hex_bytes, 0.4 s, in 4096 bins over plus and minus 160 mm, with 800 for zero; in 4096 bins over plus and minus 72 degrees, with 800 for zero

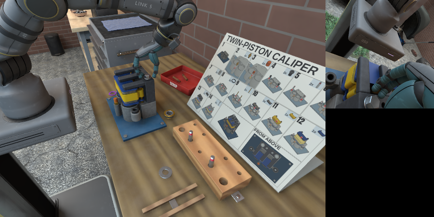R -58 279 541, 0 100 0, -98 0 17, 30, tips 12 18 105, 20 61 106, 5 60 105. Base. Camera 457, -2 62 79, 100 3 0

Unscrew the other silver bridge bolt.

8048007FF8017F9D71A2F800800800800800800800800800800800800
